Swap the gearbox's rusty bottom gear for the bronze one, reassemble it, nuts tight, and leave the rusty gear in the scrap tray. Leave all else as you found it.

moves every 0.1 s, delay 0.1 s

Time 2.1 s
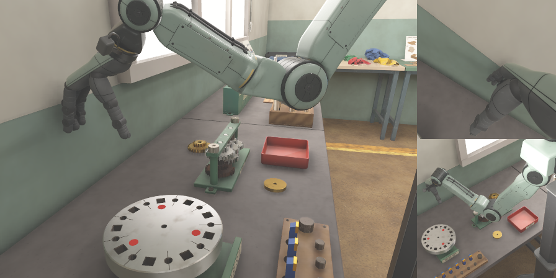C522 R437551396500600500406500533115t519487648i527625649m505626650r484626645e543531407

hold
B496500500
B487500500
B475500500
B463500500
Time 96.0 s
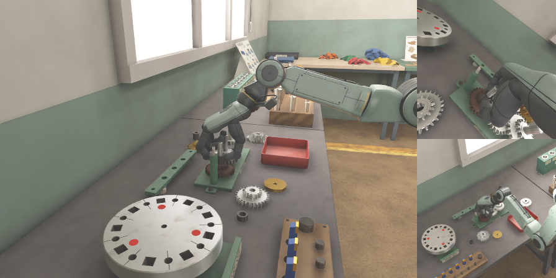C522 R503587430497600491400497503009t522536629i524573631m508553580r486549572e616543411

R500499500
R500494500m500501497r500501497
R501488500
R501481500
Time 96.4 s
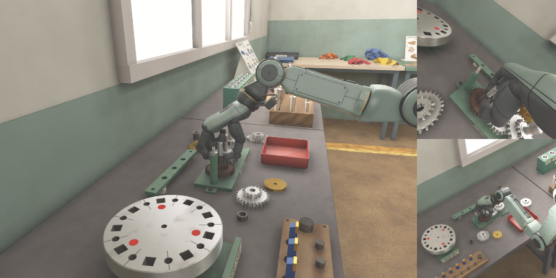C522 R503587430497600491400497503009t522536629i524573631m508553577r486550569e615543411

R500477500r500502499
R500474500
R501474500
R501473500
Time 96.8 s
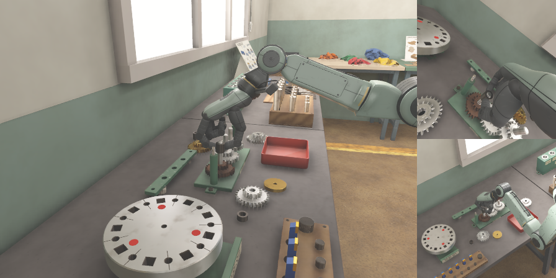C522 R503577430497600492400497503009t522536629i524573631m508554576r486552567e614543411

R504474501
R516481502500502500500
R529493502500505500500
R538510502499506500500
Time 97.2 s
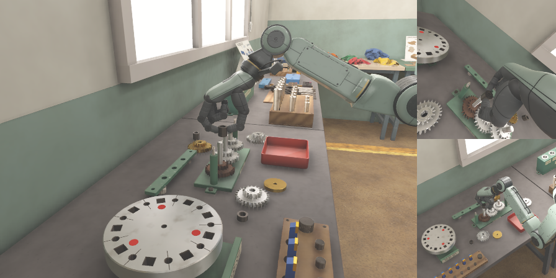C522 R506567430497600492400497504009t522536629i524573631m508554576r486552567e614543412

R541523503500505500500
R541528503500505499500
R540529503500506499500
R535531503500506500500
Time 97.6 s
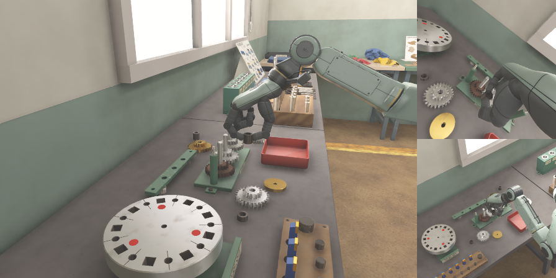C522 R523575431496600492401497513009t522536629i524573631m508554576r486552567e632546406

R528533502500505500500
R519534502500503499500
R511533501500502499500
R504526500
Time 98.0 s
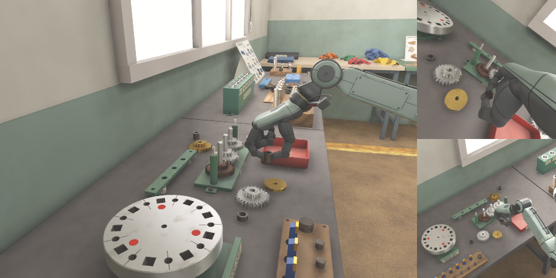C522 R536589432495600492402497520009t522536629i524573631m508554576r486552567e646546400

R501516500501501500500
R500507500
hold
hold
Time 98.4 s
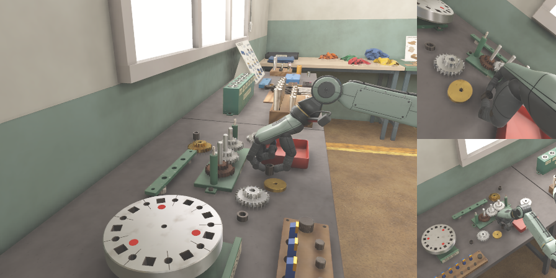C522 R537597432496600492402497521009t522536629i524573631m508554576r486552567e648546399

hold
hold
R500500500t501502499i501496499
R500501500t501500500i500499500
Rt500499500i500501500
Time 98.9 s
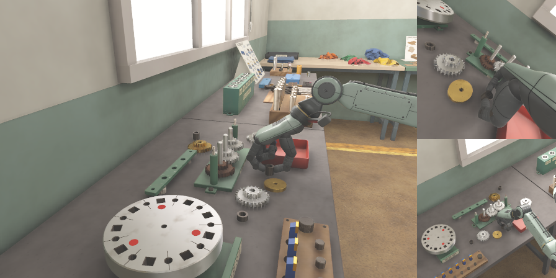C522 R537597432496600492402497521009t522536629i524574631m508554576r486552567e648546399

hold
Rt499499499i500501499
Rt500498500
R500496500t500494500i499505499m500500501r500500501
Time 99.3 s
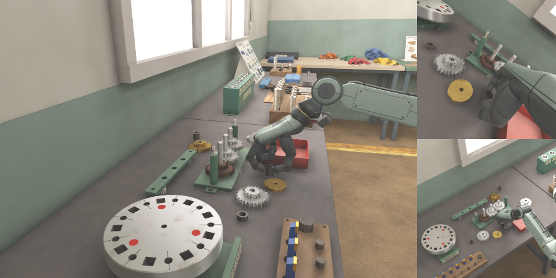C522 R537597432496600492402497521012t522534629i524575631m508554576r486552567e648546399

R500490500t500492500i499510499m500499506r500498505
R499479501500499500500t500491500i499512500m500498509r500499506
R497469503t499491503i499510501m500498509r500499506
R491463508500498500500t499495502i499506501m500500507r500499506
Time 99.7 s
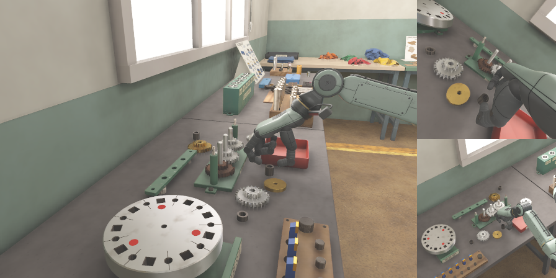C522 R537591433495600492402497521026t522525629i523586630m508552583r486551572e648546399

R486463514499496500500t500499500m500501505r500498505
R480468520499495499500r500498505
R474472525500495499500
R471473528500496500500
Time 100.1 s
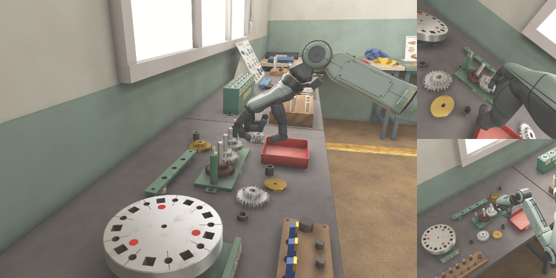C522 R530575440496600492401497515031t522522630i522590631m508552589r486548579e637546404

R470474530500495500500
R470479530500495500500
R472488528500496500500
R479509520500496500500
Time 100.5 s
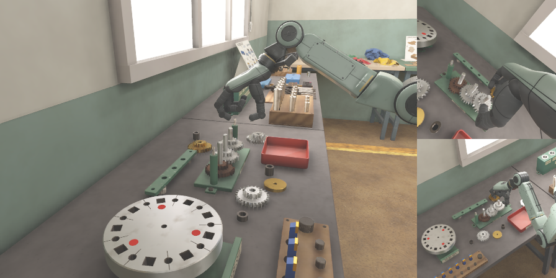C522 R517565453497600491400498508031t522522630i522590631m508552589r486548580e618543416

R487529512
R495539505501499501500
R499539501
R501532499
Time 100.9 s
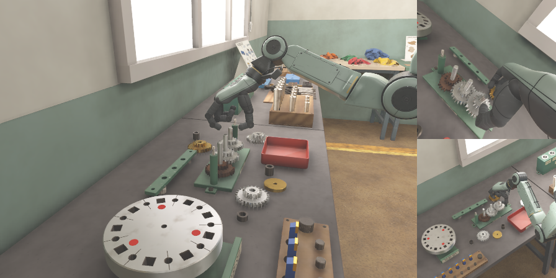C522 R512578458498600491400498504031t522522630i522590631m508552589r486548580e613541421

R501521499
R501510499
hold
hold
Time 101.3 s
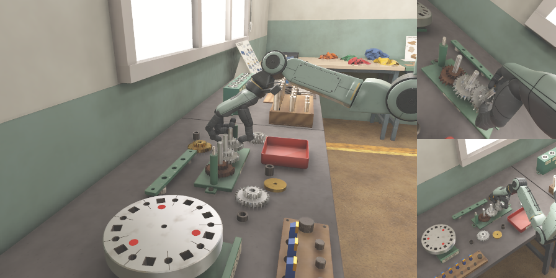C522 R512585458497600491400497504031t522522630i522590631m508552589r486548580e615542419

R500500500
hold
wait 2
R500502500t500503499i500497499
R501503500500501500500t501505499i501495499
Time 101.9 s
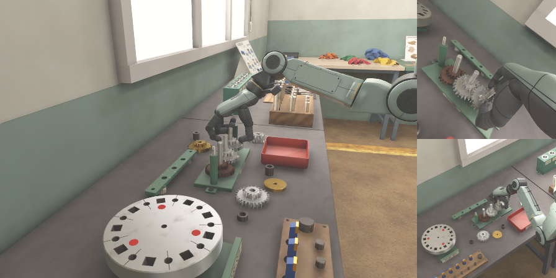C522 R512585458497600492400497504031t522522630i522590631m508552589r486548580e615542419

R501502500
R500501500i500495500
Rt500503499i500497499
Rt500510497i501490496m500500497r500500497
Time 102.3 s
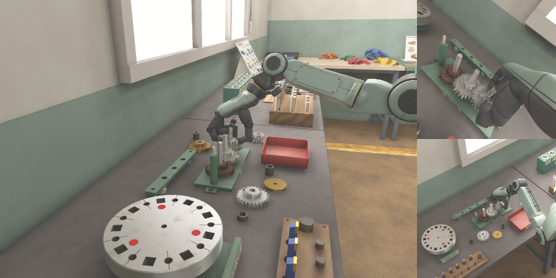C522 R512586458497600492400497505025t522526629i522586630m508552589r486548580e615542419

Rt501518494i503483493m500500496r500500496
Rt501519494i503482492
Rt502521493i504481492m500500496r500500497
Rm500500496r500500497
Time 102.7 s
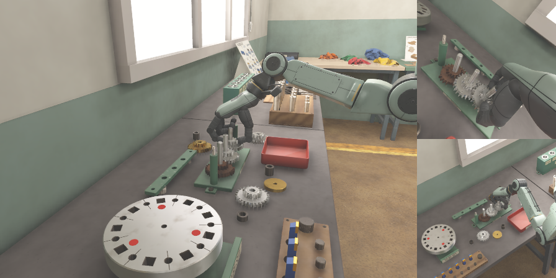C522 R512586458497600492400497505022t522527628i523584630m508553586r486548576e615542419

Rm500500496r500500497
Rm500500496r500501497
R499499500i502480492m500500496r500501497
R500494500500500501500
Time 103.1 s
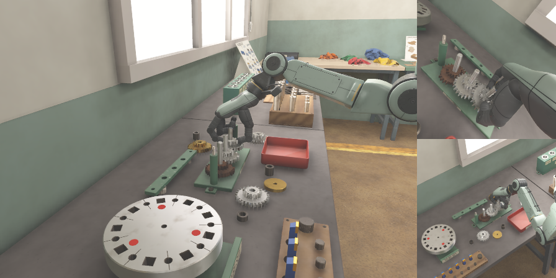C522 R512586458497600492400497505022t522528629i524585630m508553581r486549573e615542419

R500487500500501502500m500501497r500501497
R500482500
R500479500500500501500
R500478500r500501498
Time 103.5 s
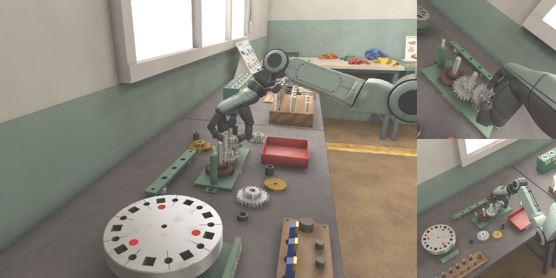C522 R512583457496600491400496506022t522528629i522584631m508554577r486550569e616542419

R500478500
R500480500
R500480500
R500480501
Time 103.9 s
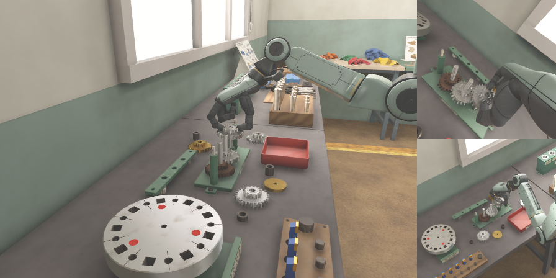C522 R512575457495600491400496506022t522528630i522584631m508554576r486551567e615542420

R500480503
R499478512
R499478523
R497484537
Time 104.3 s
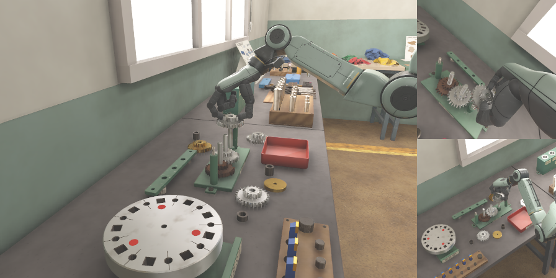C522 R512567460495600492400495506022t522528630i522584631m508554576r486551567e612540422

R496494548
R495501551
R496505548
R497516539
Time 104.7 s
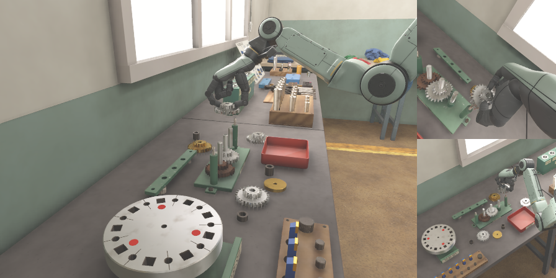C522 R510563479495599491400496505022t522528630i522584631m508554576r486551567e605535434

R498529528
R499540515
R500546505
R500547500
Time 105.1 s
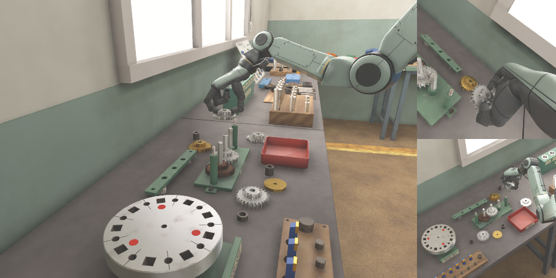C522 R509575492496599490400496505022t522528630i522584631m508554576r486551567e602531441

R500541498
R500529498
R501518498
R501507499
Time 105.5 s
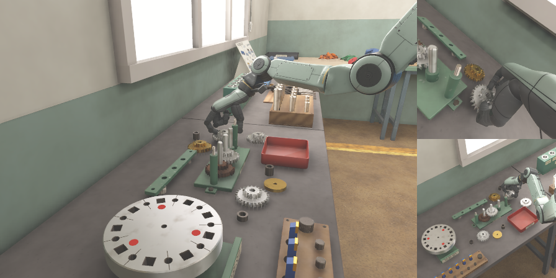C522 R509593492496599491400496506022t522528630i522584631m508554576r486551567e603531440

hold
hold
R500499499
hold
hold
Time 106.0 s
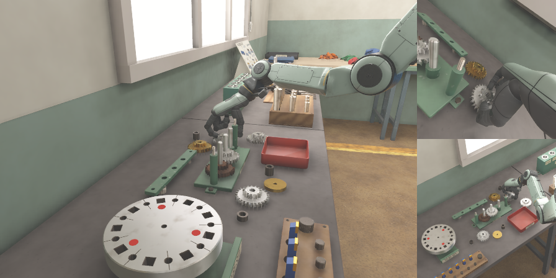C522 R509596492495600491400496506022t522528630i522584631m508554576r486551567e603532440

hold
R500500500t501511497i502489496
R500501500t499500500i500499500
Rt500499500i500501500
Rt500499500
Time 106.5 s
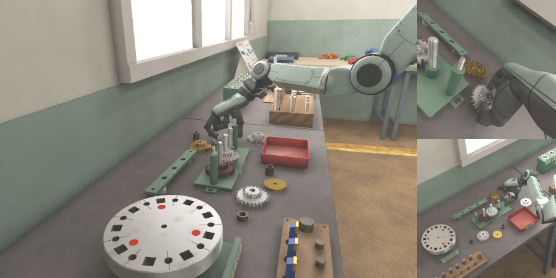C522 R509596492495600491400496506023t522527630i522585631m508554576r486551567e603531440

Rt500499500i500501500
Rt500498500
R501496500t500494501i500504499m500500501r500500501
R501490500t499494502i499506500m500499506r500498506
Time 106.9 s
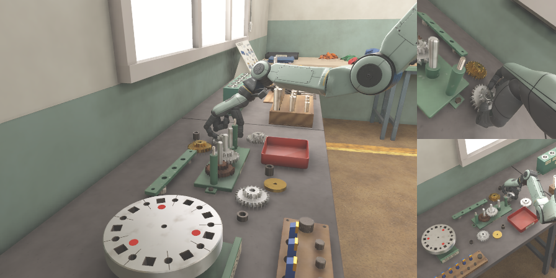C522 R509596492495600491400496506026t522525630i522587632m508554576r486551567e603531440

R500479500t499497500i499505500m500500507
R500468499t500501499i500501500m500500507r500499506
R500461497m500500507r500499507
R500459493499500499500m500499506
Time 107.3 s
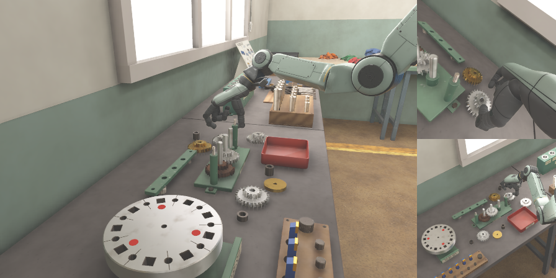C522 R509585492495600492400495506032t521522630i522592631m508553584r486549574e603532440

R499463483i500499500
R499469472500500499500r500500502
R499478463
R498485457
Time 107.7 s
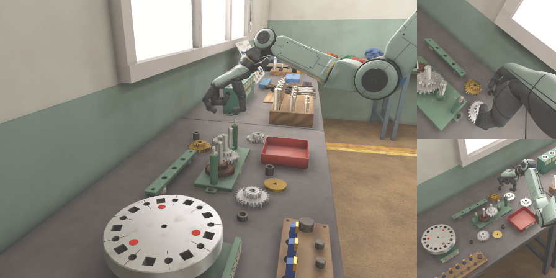C522 R509569483496600492400496506030t522522630i522590631m508552589r486548579e604534436

R499489453499500499500
R499489451
R498490452
R499492453
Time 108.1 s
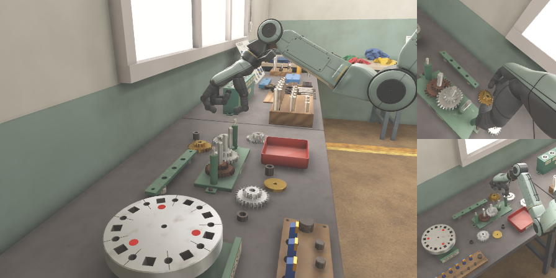C522 R508564462496600492400497506030t522522630i522590631m508552589r486548580e607538426

R499503458
R499516465
R499530478
R500540490
